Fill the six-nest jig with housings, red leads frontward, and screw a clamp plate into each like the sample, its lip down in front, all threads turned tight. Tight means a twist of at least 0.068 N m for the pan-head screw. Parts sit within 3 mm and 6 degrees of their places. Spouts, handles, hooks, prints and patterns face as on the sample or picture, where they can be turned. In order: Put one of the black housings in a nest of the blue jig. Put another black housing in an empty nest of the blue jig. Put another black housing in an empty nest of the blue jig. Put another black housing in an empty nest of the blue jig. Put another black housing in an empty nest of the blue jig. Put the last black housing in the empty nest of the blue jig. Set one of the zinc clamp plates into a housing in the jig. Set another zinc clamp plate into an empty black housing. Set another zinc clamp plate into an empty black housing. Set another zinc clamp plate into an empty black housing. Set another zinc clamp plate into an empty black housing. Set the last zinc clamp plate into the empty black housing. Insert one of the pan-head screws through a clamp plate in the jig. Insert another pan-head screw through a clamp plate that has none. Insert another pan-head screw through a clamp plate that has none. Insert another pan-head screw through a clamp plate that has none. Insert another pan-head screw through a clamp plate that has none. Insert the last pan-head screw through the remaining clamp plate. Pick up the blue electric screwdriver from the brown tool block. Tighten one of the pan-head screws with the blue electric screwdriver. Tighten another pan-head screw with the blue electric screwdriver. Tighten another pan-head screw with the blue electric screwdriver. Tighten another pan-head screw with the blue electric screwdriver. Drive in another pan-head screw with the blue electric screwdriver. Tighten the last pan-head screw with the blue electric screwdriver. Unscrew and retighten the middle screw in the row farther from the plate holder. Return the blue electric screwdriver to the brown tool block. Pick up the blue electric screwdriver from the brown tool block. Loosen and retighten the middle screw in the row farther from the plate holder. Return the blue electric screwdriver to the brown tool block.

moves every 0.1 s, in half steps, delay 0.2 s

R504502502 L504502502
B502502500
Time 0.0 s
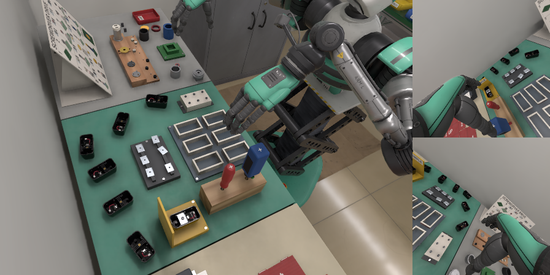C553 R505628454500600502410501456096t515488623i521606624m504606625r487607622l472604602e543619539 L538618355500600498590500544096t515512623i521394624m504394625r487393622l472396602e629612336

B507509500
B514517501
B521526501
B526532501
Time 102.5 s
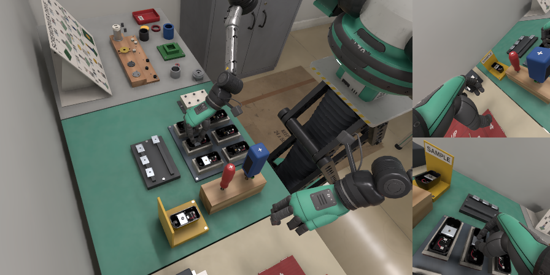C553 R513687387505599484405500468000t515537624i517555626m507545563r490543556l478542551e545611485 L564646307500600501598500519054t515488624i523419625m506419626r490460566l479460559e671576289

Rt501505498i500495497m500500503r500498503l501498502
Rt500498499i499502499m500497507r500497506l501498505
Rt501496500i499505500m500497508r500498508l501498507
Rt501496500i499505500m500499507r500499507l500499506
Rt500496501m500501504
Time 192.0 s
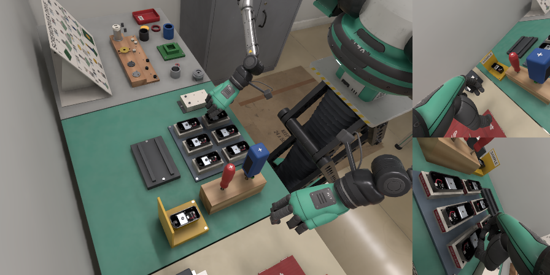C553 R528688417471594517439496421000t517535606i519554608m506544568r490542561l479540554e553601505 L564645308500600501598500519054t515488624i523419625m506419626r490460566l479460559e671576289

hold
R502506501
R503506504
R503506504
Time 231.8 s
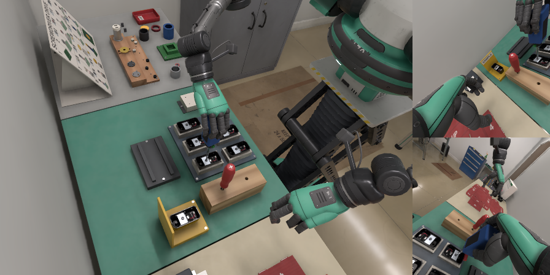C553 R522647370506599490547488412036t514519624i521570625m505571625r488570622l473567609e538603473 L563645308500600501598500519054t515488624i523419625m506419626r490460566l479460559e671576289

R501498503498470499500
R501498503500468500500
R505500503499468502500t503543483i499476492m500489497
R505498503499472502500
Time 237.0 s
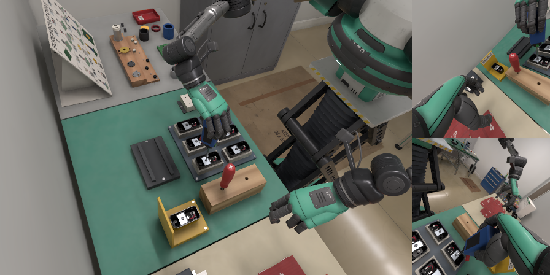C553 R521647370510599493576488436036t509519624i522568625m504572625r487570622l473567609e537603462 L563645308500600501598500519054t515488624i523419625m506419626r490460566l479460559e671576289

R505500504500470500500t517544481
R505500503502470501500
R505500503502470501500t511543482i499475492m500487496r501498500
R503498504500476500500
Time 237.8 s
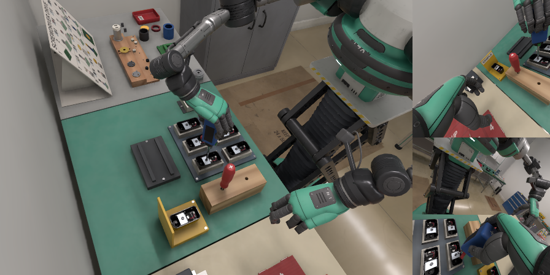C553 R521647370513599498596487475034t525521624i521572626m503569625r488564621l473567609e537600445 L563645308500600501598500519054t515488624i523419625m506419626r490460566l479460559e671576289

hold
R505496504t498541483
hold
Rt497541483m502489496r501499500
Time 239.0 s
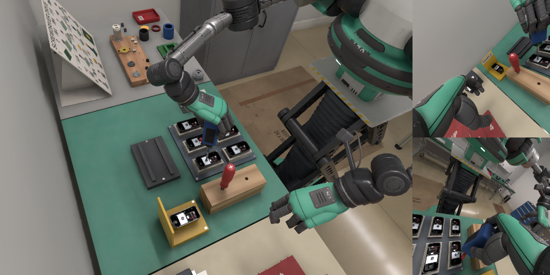C553 R521647370513599501599487492035t520521624i519572625m504570625r487566622l473567609e538597437 L563645308500600501598500519054t515488624i523419625m506419626r490460566l479460559e671576289

Rt498541483i501474491r502494499
hold
hold
R508488506499502502500t498542483r501495498e504482478
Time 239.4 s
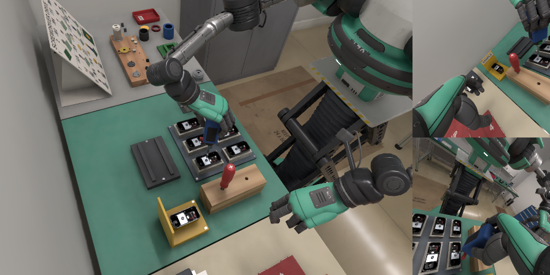C553 R520645370513599502599487496035t518521624i520571625m504571625r487567622l473567609e539596436 L563645308500600501598500519054t515488624i523419625m506419626r490460566l479460559e671576289

R506478510499506502500
R498478517500520500500
R495488529498536499500i499476492r501492498
R491496542497554501500
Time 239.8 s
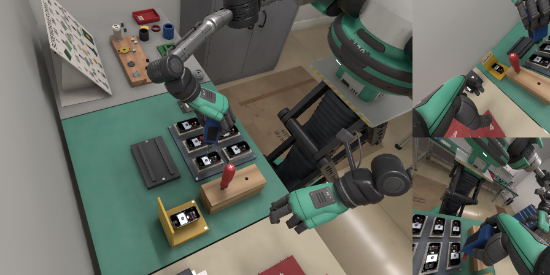C553 R520643370512599502599488494036t514520624i521571625m504571625r487569622l473567609e538595438 L563645308500600501598500519054t515488624i523419625m506419626r490460566l479460559e671576289

R487500549499566502500
R482500551500574500500e500514596
R482498551498574499500t503542484r502492498e507508595
R485498544498562499500e512504579
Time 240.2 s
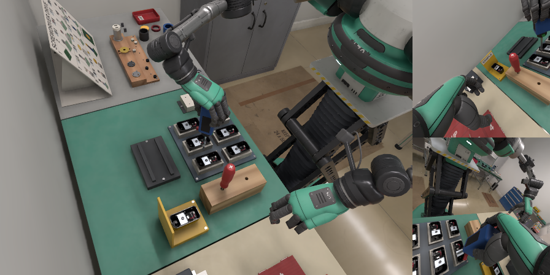C553 R517642377511599497591489459036t513520624i520571625m504572625r487569622l473567609e535599457 L563645308500600502598500519054t515488624i523419625m506419626r490460566l479460559e671576289

R490500533500548500500
R496506522500532500500
R501510512499518502500
R504508506
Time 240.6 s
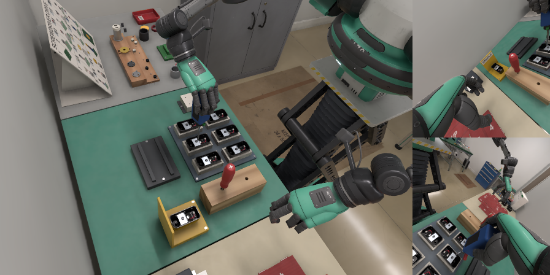C553 R513642386509599492563489423036t513520624i520570625m504571625r487569622l473567609e538599478 L563645308500600501598500519054t515488624i523419625m506419626r490460566l479460559e671576289

hold
R504500502
Rt504542483
hold
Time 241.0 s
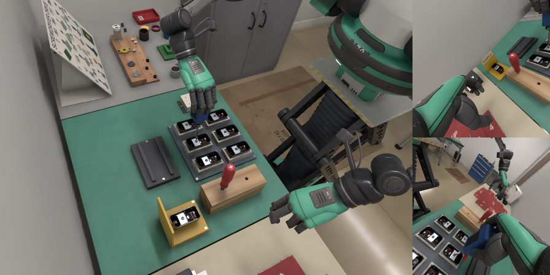C553 R513644387507599492557489418036t513520624i520570625m504571625r487569622l473567609e539600482 L563645308500600501598500519054t515488624i523419625m506419626r490460566l479460559e671576289

hold
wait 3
R504502502
R505508503
R505514504
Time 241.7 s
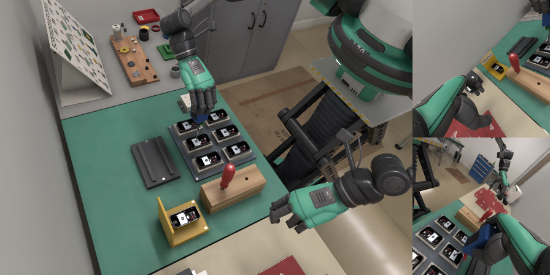C553 R513644387507599492557489418036t514520624i520570625m504571625r487569622l473567609e539600482 L563645308500600501598500519054t515488624i523419625m506419626r490460566l479460559e671576289

R503518504
R504520502
R504520502
R505522503
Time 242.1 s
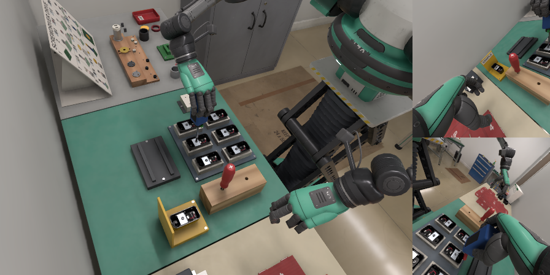C553 R513647387507599491557489418036t514520624i520570625m504571625r487569622l473567609e539601482 L563645308500600501598500519054t515488624i523419625m506419626r490460566l479460559e671576289

R503520504501502498500
R502518505
Rt505542483
hold
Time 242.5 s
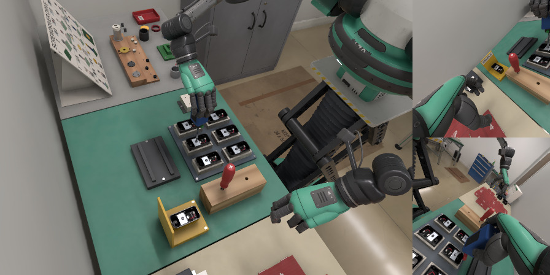C553 R513647387507599491556488418036t514520624i520570625m504571625r487569622l473567609e540601481 L564645308499600501598500519054t515488624i523419625m506419626r490460566l479460559e671576289

R503516504
hold
hold
R504514502503502499500
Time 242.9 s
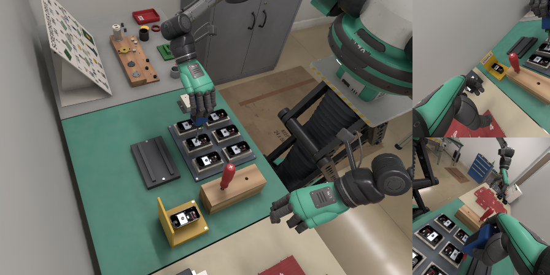C553 R513647387507599491556488418036t516520624i520571625m504571625r487568622l473567609e540602482 L564645308500600501598500519054t515488624i523419625m506419626r490460566l479460559e671576289

hold
R503516504501502498500
hold
R506516505500502500500t502542484
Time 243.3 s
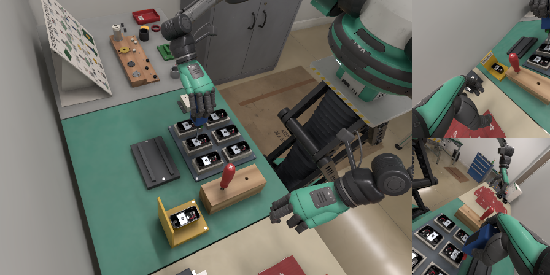C553 R513647387507599491555489417036t516520624i520571625m504571625r487568622l473567609e540601481 L563645308500600501598500519054t515488624i523419625m506419626r490460566l479460559e671576289

hold
R502516505501502498500
R502516505501502498500
R504514502503502499500
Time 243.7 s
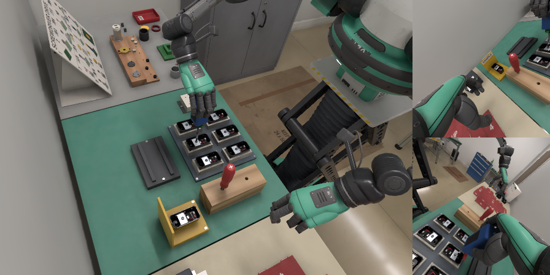C553 R513647387507599491554489417036t515520624i520571625m504571625r487568622l473567609e540602482 L564645308500600501598500519054t515488624i523419625m506419626r490460566l479460559e671576289

R504516502503502499500
R503516504501502498500
R505516504500504500500
hold
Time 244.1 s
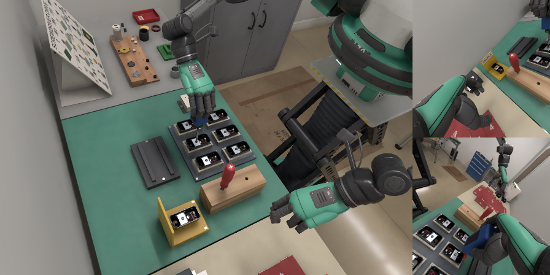C553 R513647387507599491553489416036t515520624i520571625m504571625r487568622l473567609e540602482 L563645308500600501598500519054t515488624i523419625m506419626r490460566l479460559e671576289

hold
hold
R503514504
hold
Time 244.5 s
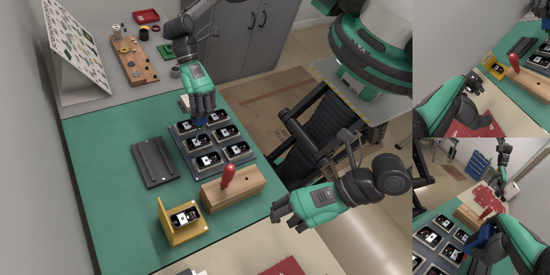C553 R513647387506599491552489415036t515520624i520571625m504571625r487568622l473567609e540602483 L564645308500600501598500519054t515488624i523419625m506419626r490460566l479460559e671576289

hold
R503512504
R503510504501502498500
hold
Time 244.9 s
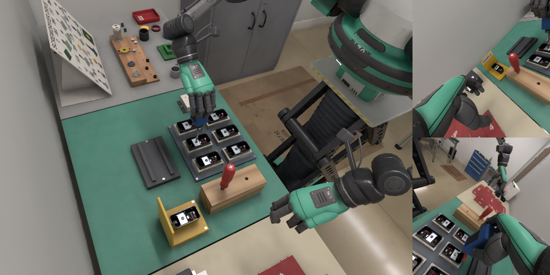C553 R513647387506599491552489415036t515520624i520570625m504571625r487568622l473567609e540602483 L563645308500600501598500519054t515488624i523419625m506419626r490460566l479460559e671576289

hold
R505510504500504500500
hold
hold
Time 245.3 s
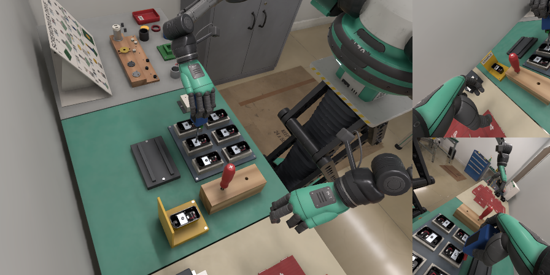C553 R513647387507599491551489415036t513520624i520570625m504571625r487569622l473567609e540602483 L563645308500600501598500519054t515488624i523419625m506419626r490460566l479460559e671576289

R504500502500500500500 L502502501
hold
Rt509543483i500479493m499487496r501491497
R502500501 L504500502
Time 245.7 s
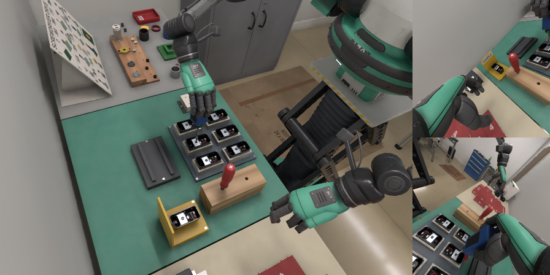C553 R514647388506599491551489415036t510519624i520569625m504571625r487570623l473567609e540602484 L563645308500600501598500519054t515488624i523419625m506419626r490460566l479460559e671576289

Rt512544483
hold
R504500502500500500500
R502500501500490500500
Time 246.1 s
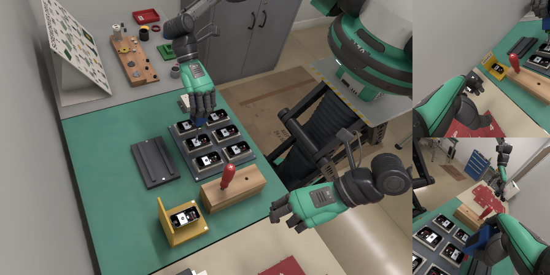C553 R513647387506599491551489415036t511519624i521569625m503571625r487570622l473567609e540602484 L563645308500600501598500519054t515488624i523419625m506419626r490460566l479460559e671576289

R502498501500480500500
R502498501500474500500
R505498504497472501500
R505498504497472501500
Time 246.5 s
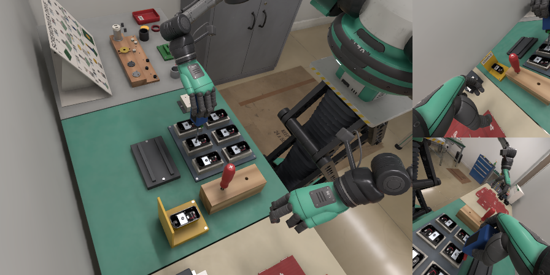C553 R513647388508599492560489421036t515519625i521570625m503570625r487568621l473567609e540602481 L563645308500600501598500519054t515488624i523419625m506419626r490460566l479460559e671576289

R502498501500472500500
R501498503500476500500
R504494502500480500500
R504490502500486500500t502543483i499477492m501489496r501495499
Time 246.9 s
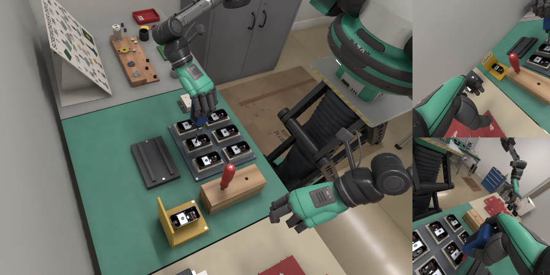C553 R513647388509599493575488435036t518519624i521570625m503570625r487566621l473567609e538602475 L563645308500600501598500519054t515488624i523419625m506419626r490460566l479460559e671576289

R504484502500490500500
R503488504500494500500
R503494504
hold
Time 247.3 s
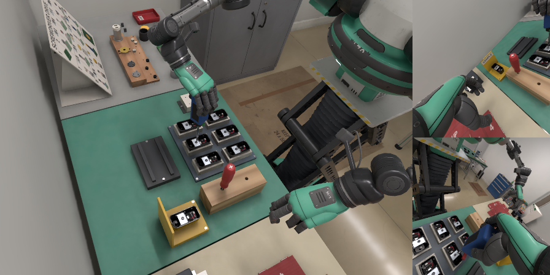C553 R513645388510599494581488443036t518519624i520570625m503570625r487566622l473567609e537601471 L563645308500600501598500519054t515488624i523419625m506419626r490460566l479460559e671576289

Rt501543483
hold
R505496503499502502500
R507494504499506502500
R505496503500518500500
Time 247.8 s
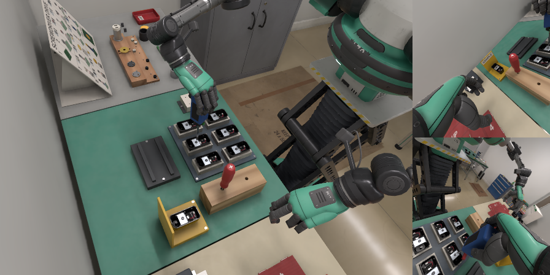C553 R513645388510599494581488443036t517519624i520570625m504570625r487567622l473567609e537601470 L563645308500600501598500519054t515488624i523419625m506419626r490460566l479460559e671576289

R507498504500532500500t500543483
R510498503499542502500e507500528
R512496503499546502500e508498533
R510496503499538502500e506500521
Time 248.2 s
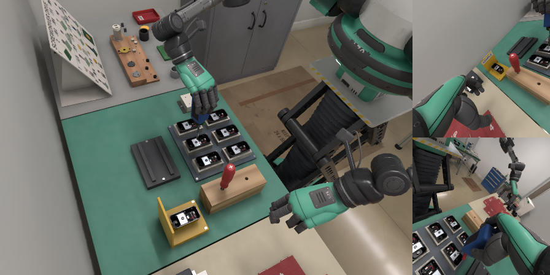C553 R513644388509599492571488430036t517519624i520570625m504570625r487567622l473567609e538601475 L563645308500600501598500519054t515488624i523419625m506419626r490460566l479460559e671576289

R506500501500524500500e502502505
R503500504498512499500
hold
hold
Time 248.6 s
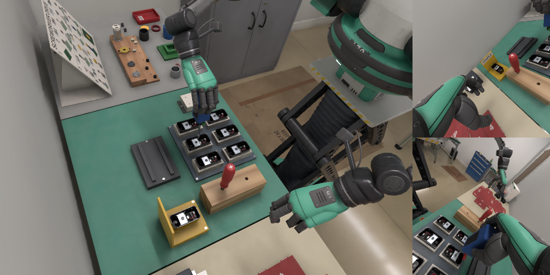C553 R515644388506599491552489415036t516519624i520570625m504570625r487567622l473567609e540601484 L563645308500600501598500519054t515488624i523419625m506419626r490460566l479460559e671576289

hold
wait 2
Rt500543483r501494498
hold
hold
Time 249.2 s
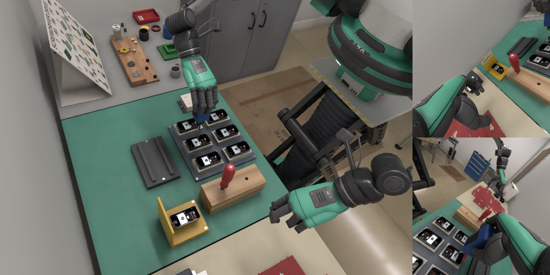C553 R514644388506599490552488415036t516519624i520570625m504570625r487567622l473567609e540601485 L563645308500600501598500519054t515488624i523419625m506419626r490460566l479460559e671576289

R502502501
R499504502
R501508503
R503512504
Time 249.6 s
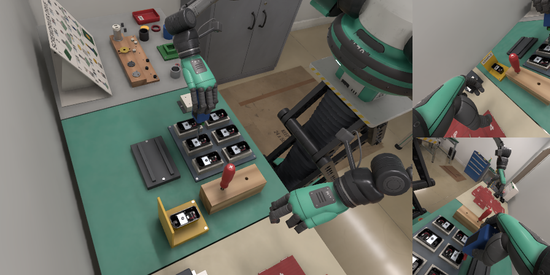C553 R514644388506599490552488415036t515519624i520570625m504571625r487568622l473567609e540601485 L563645308500600501598500519054t515488624i523419625m506419626r490460566l479460559e671576289

R504516502
R504516502
R503516504
R504516502502502501500
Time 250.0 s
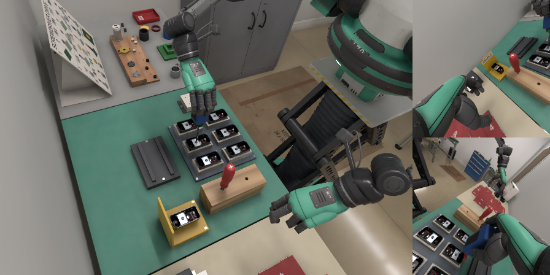C553 R514647388506599490552488415036t515519624i520570625m504571625r487568622l473567609e541602485 L563645308500600501598500519054t515488624i523419625m506419626r490460566l479460559e671576289

R504512502
hold
R500512504501502498500
hold
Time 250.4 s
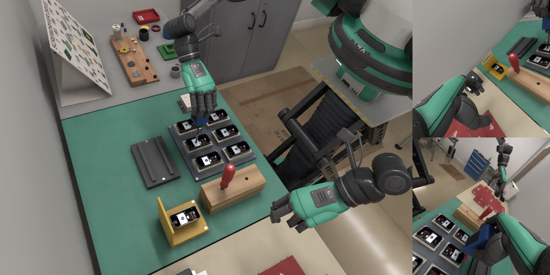C553 R514647388505599490551489415036t513520624i521570625m504571625r487569622l473567609e541602485 L564645308500600501598500519054t515488624i523419625m506419626r490460566l479460559e671576289

R505508504500504500500
Rt506543484i500478493
R503510504
Rt513543484i499480494r502490497
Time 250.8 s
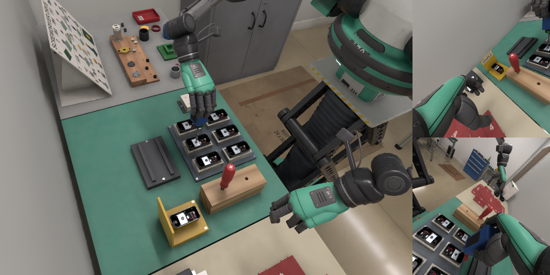C553 R514647388506599490550488414036t510519624i521569625m504572625r487570622l473567609e541602485 L563645308500600501598500519054t515488624i523419625m506419626r490460566l479460559e671576289

R504500502500500500500 L502502501
Rt515544483i498481494m499486495r501491497
hold
Rt521545483i498484494r501491497
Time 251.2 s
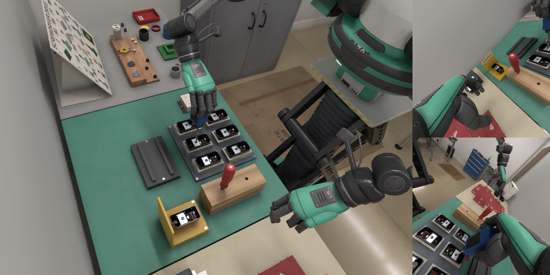C553 R514647388505599490551488415036t506519624i522567625m504572625r488572622l473567609e541602485 L563645308500600501598500519054t515488624i523419625m506419626r490460566l479460559e671576289

Rt523545483
hold
R502500501500500500500
R502500501500486500500t517545482i499480494m500487496r500494499
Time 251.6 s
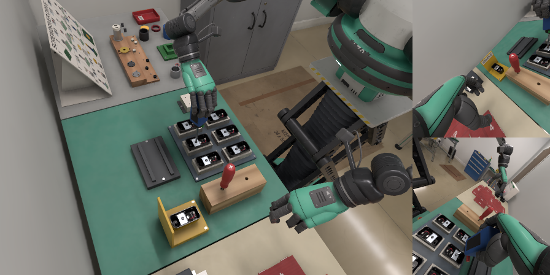C553 R514647388506599490552488415036t506519624i521567624m504572625r488572622l473567609e541602485 L563645308500600501598500519054t515488624i523419625m506419626r490460566l479460559e671576289

R504498500500472500500t512544482i499478493r500495499
R504500500500468500500t507542483i500475492
R502500501500468500500
R501500503500468500500t501541483r501497500
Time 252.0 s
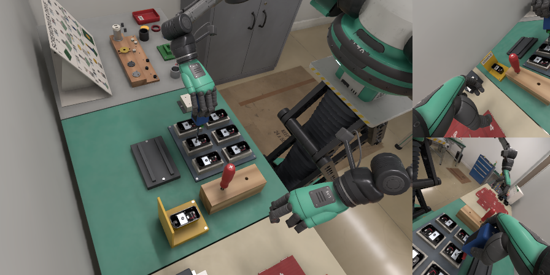C553 R514647388507599491561489421035t521521624i520572625m503571625r488567621l473567609e540602481 L563645308500600501598500519054t515488624i523419625m506419626r490460566l479460559e671576289

R501500503500466500500
R501498503500466500500t498541483i499474491
R501498503500466500500
R501498503500466500500t497541483r500497499
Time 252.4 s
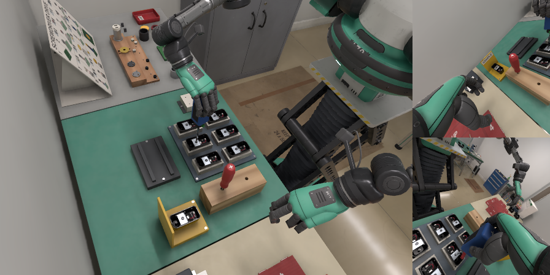C553 R513647388509599493578488439035t523521624i521572625m503570625r488565621l473567609e537602473 L563645308500600501598500519054t515488624i523419625m506419626r490460566l479460559e671576289

R502498501500468500500
R504496502500474500500t496541483
R506492501501480503500
R506486501501486503500t493541483i502473491r501498500
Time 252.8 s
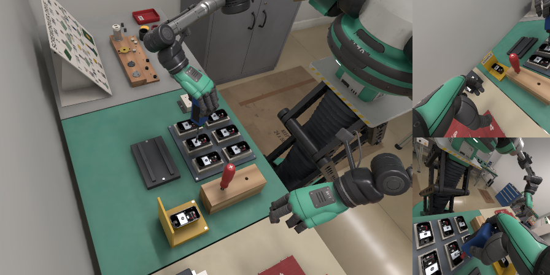C553 R513647388511599495591488460034t523521624i519572625m503569625r487564621l473567609e536601464 L563645308500600501598500519054t515488624i523419625m506419626r490460566l479460559e671576289

R503482504500490500500
R503488504500494500500t491541483
hold
Rt490541483
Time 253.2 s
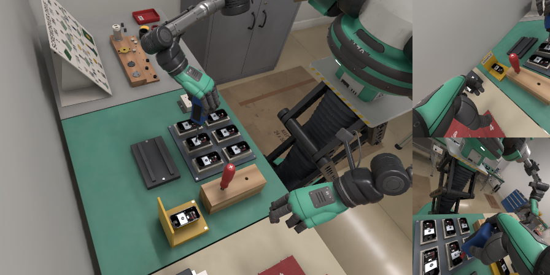C553 R513645388512599496595488470034t523521624i520572625m503569625r488564621l473567609e535600460 L563645308500600501598500519054t515488624i523419625m506419626r490460566l479460559e671576289

hold
R505500503500502500500
R505504503500512500500t491541483m502489496r501496499e501496489
R509508504499522502500
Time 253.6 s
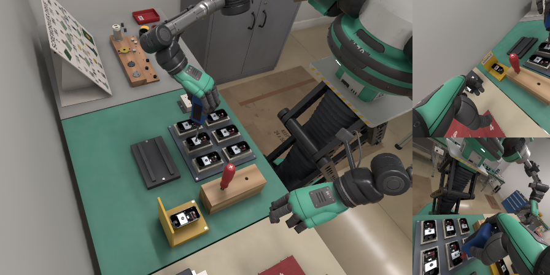C553 R513645388511599497595488470035t521521624i521572625m503570625r488565621l473567609e535600460 L563645308500600501598500519054t515488624i523419625m506419626r490460566l479460559e671576289

R506508505499526502500
R505506503500524500500
R505504504498522499500t495542484i499475492 L504500502
R505500504498516499500
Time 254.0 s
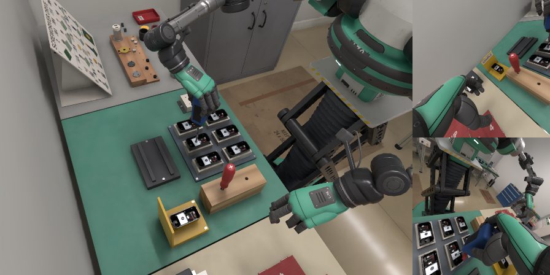C553 R513646388510599495589489457036t516520624i522571625m504571625r487568622l473567609e536601466 L563645308500600501598500519054t515488624i523419625m506419626r490460566l479460559e671576289

hold
Rt501543483i498478492
hold
hold
